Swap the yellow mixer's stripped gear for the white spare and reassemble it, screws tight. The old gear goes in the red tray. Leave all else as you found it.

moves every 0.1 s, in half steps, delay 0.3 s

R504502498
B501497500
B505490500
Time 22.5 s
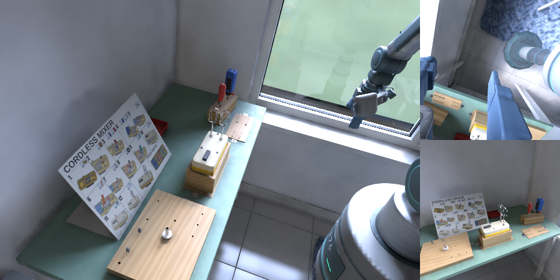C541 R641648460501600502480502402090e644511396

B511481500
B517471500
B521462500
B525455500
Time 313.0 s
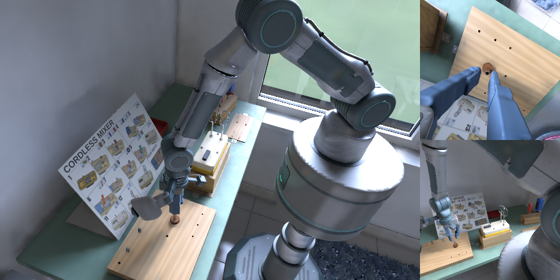C541 R489694387501600500485501401019e530545399

hold
hold
hold
hold
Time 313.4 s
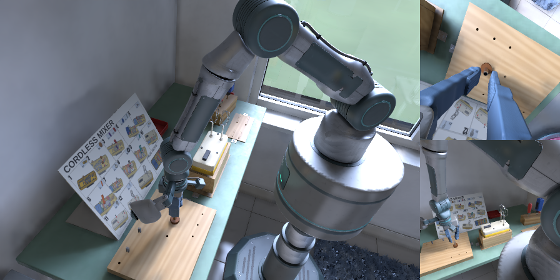C541 R488695386500600500485500401019e530546399

R502496504
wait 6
R502510502498500502500
R502522502
R502532502498500500500
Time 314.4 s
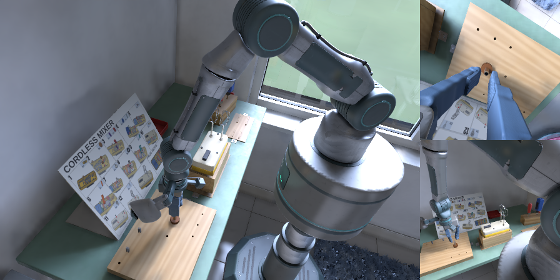C541 R488695387500600500485500401019e530545399

R502532502498500500500
R502524504
R502512506
hold
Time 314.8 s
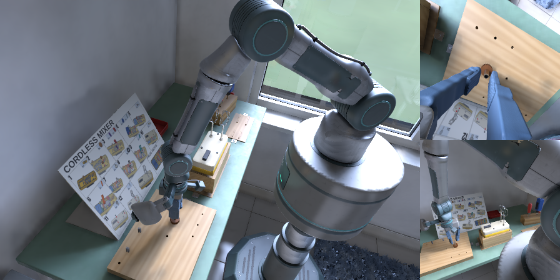C541 R488701387500600499485499401019e527550399

hold
hold
R502498502500500500488
hold
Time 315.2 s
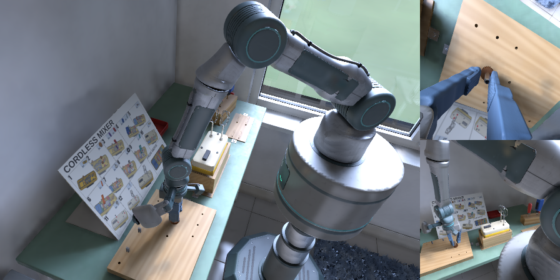C541 R489704388500600498485498401019e526552399

hold
hold
hold
hold
hold
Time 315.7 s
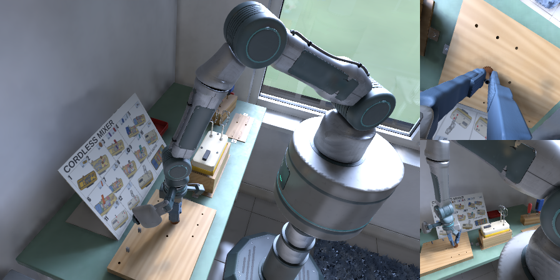C541 R489704388500600498485498401010e526552399

hold
R502488500
R502476500
R502464502
R502456504
R498448516500504500500
R493444534500510500500
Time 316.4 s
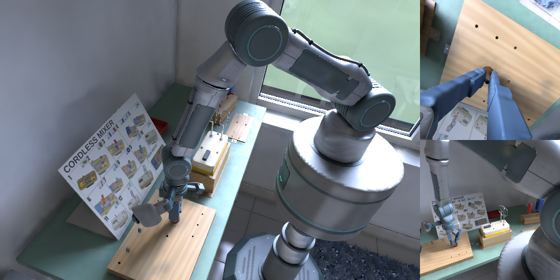C541 R489701388500600498485498401010e528549400

R483448560500518500500
R478456583500524500500
R476460595500528500500
R474460597500528500500
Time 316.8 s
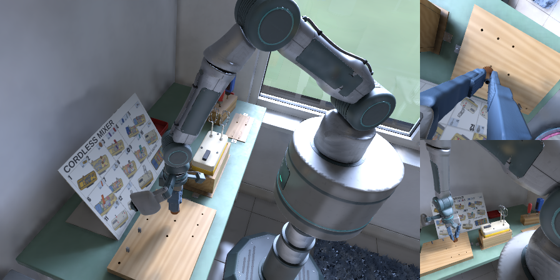C541 R487690393500600498480498402010e532540406

R474458597500528500500
R474458599502530500500
R474458599502530500500
R474460599502528500500
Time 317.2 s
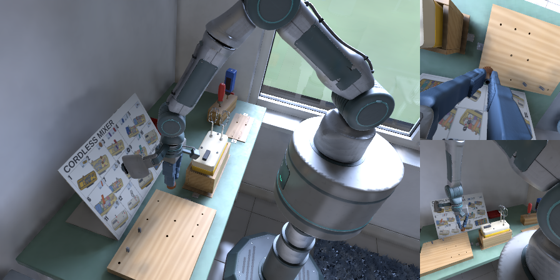C541 R481681413500600498460498408010e534536419

R474458599502528500500
R474458597502530502500
R472460597502530502500
R472462599500528500500
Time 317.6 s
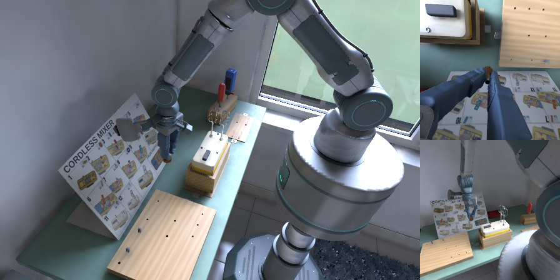C541 R475673434499600498441498420010e536534432

R474464599500528500500
R474464599502530500500
R474464593502528500500
R476468587502526500500
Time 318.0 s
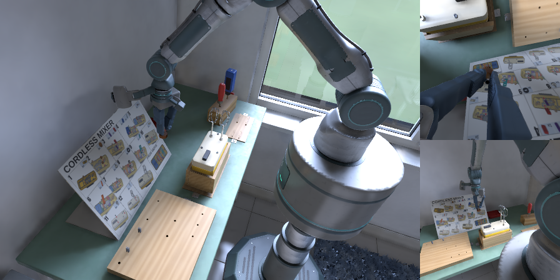C541 R469664456499600498424498435010e537534443

R478480581502524500500
R480494574502522502500
R482518570502522502500
R482538570502522500500
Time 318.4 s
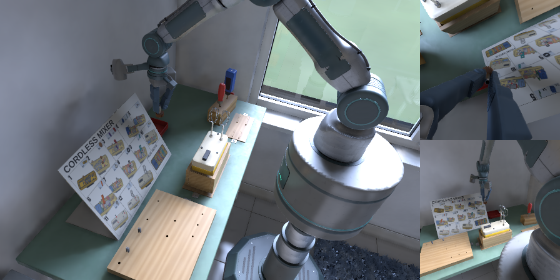C541 R463658476499600499412498452010e537539452

R480558572502520500500
R480570570502520502500
R500494498498500496500
hold
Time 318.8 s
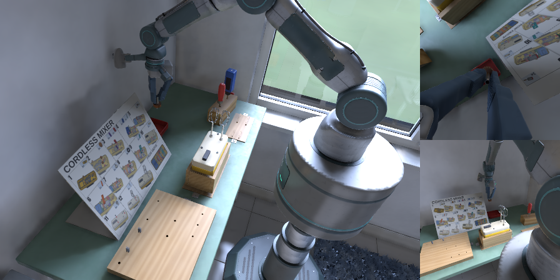C541 R458663492498600499406498467010e534547459

hold
hold
hold
R520496504500490498500
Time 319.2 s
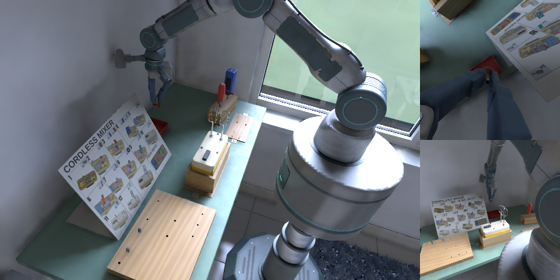C541 R458664493497600499406497466010e534548460

R538494511500478498500
R546492517500470498500
R544494517500462500500
R526496515500452500500
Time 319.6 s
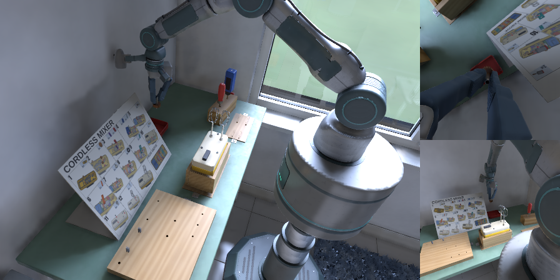C541 R461663493499600499408499462010e535546460

R508498514500446500500
R496500510500442500500
R494498510500438500500
R494496510500436500500
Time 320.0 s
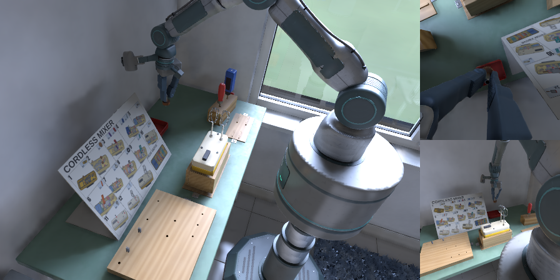C541 R468663498499600499424499435010e538544462

R492498512500436500500
R492500512500436500500
R492498512500436500500
R494498512500436500500
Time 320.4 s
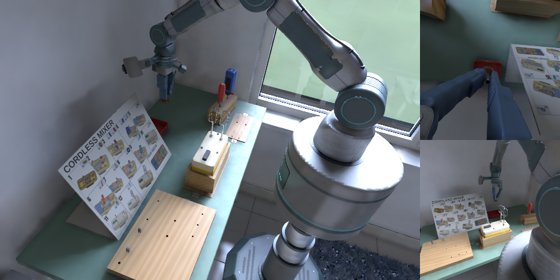C541 R466663500500600499463499407010e537546464

R494498512500436500500
R494498512500436500500
R492500510498438500500
R490508510498438500500
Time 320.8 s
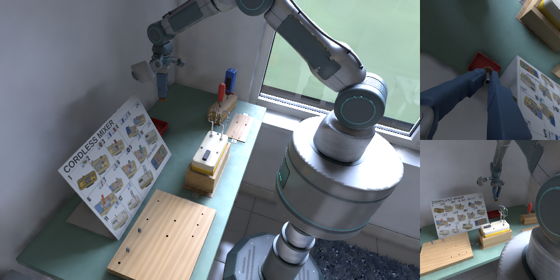C541 R464663504500600499511499401010e536549466

R490518508500436502500
R488538506500434502500
R486554504500436500500
R486570502502442500500
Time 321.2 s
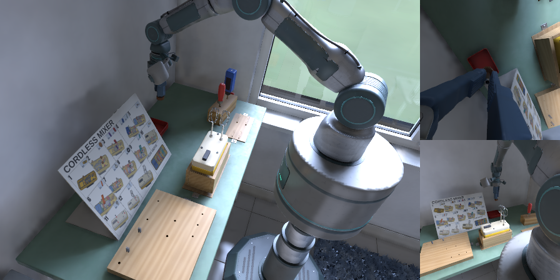C541 R462665507501600498555498417010e534554467

R486572500502450500500
R492572498500468500500
R498566498500486502500
R502548500
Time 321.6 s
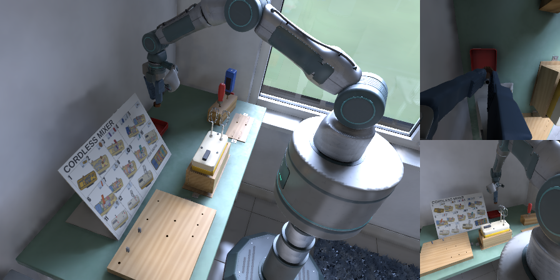C541 R458678508501600499587499450010e529566469

R502528498
hold
R502500498
hold
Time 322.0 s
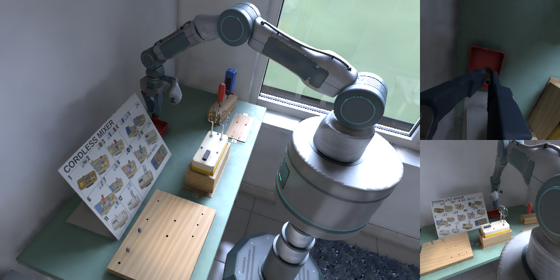C541 R457691508501600499592499460010e527574470

hold
hold
hold
R502496494
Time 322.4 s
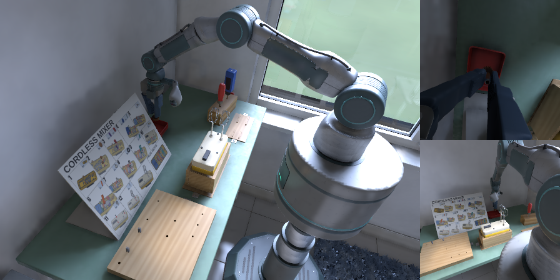C541 R457693508501600499592499460010e527574470

hold
hold
R502496496
hold
hold
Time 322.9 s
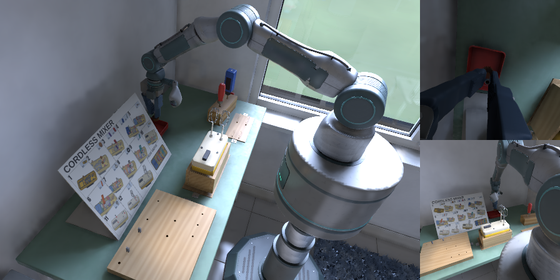C541 R457693508501600499592499460010e527574470

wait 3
R500510502500498498500
R500526504
R502542502
R502544498
R502534496
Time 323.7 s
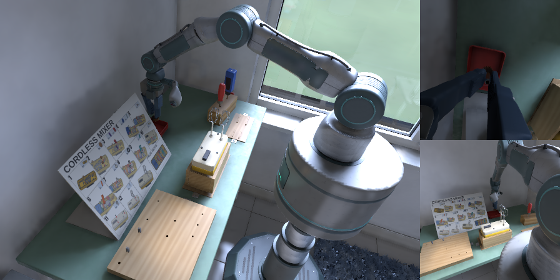C541 R457694508502600499592498461010e526578471

R502520496
R502508498
hold
hold
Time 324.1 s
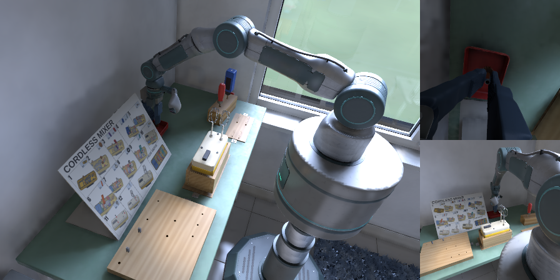C541 R457703508502600499592498461010e525584471

hold
R502498498
R502502498
R502506498
R502506498
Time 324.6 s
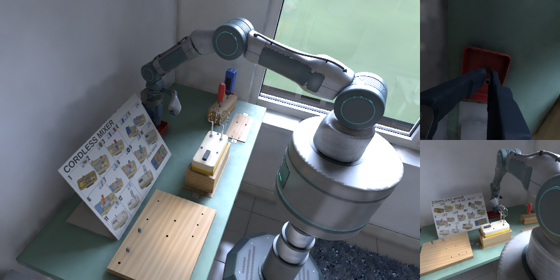C541 R457704508502600499592498461010e525585471

R504504498
R502496498
hold
hold
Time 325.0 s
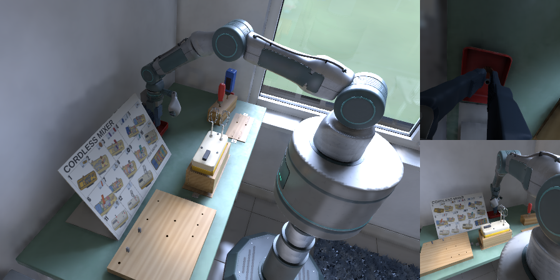C541 R457705508502600499592498461010e525586471

hold
hold
hold
R504496496500500500516
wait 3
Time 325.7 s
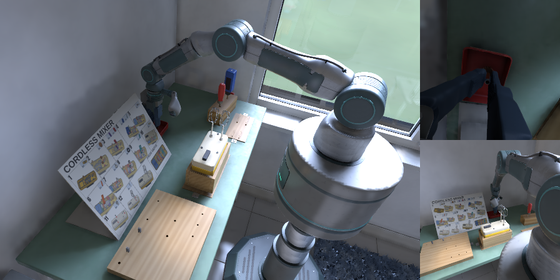C541 R457705508502600499592498461010e525586471

hold
R502498498
hold
R506496496
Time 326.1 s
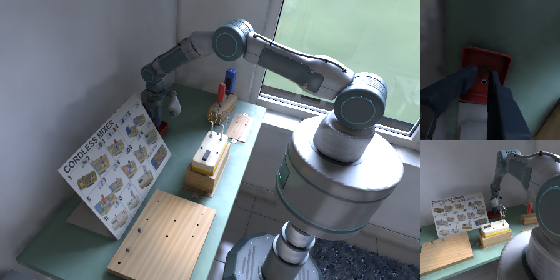C541 R457705508502600499592498461026e525585471

R508496496
R508496496
hold
hold
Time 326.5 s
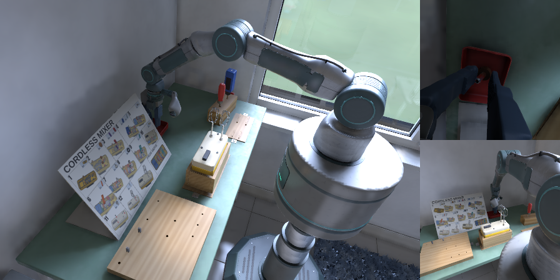C541 R458705508502600499592498461026e525585471

hold
R502478498
R502456498
R500430498
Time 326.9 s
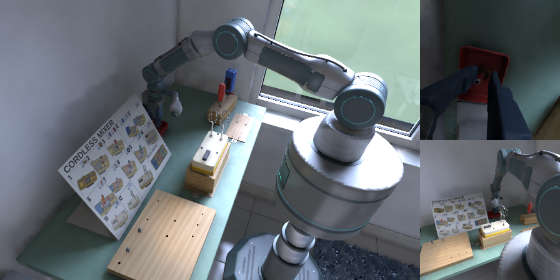C541 R458705508502600499592498461026e525584471

R502414498
R502412498
R502426498
R502450498
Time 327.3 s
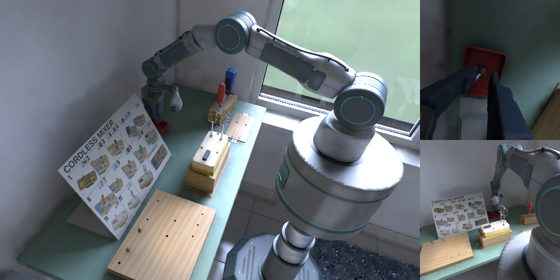C541 R458695508502600499592498461026e527574470

R502470498
R502484498
hold
hold
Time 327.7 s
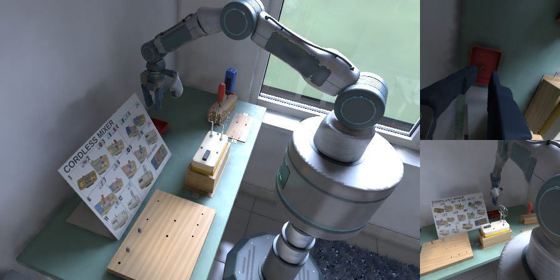C541 R458681508502600499592498461026e529566469

hold
hold
hold
hold
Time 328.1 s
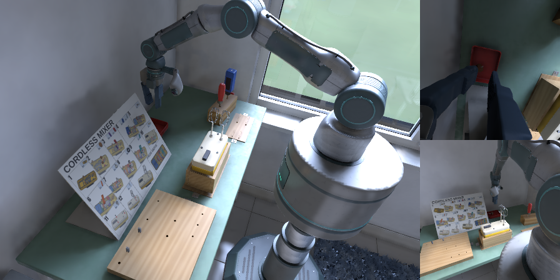C541 R458680508502600499592498461026e529566469

hold
hold
hold
hold
